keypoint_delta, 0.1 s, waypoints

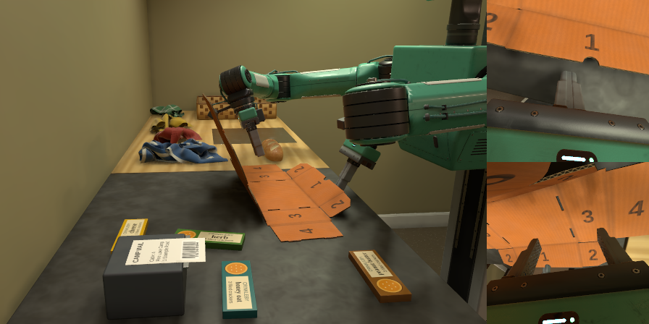R 45 297 1123, 32 93 -20, -4 23 97, 83. L 255 357 1010, -45 89 -9, -20 0 98, 0. Base. Camera 382, 0 28 96, 100 0 0

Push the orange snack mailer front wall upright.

R539522429488525518430506541 L500500500 B500500500
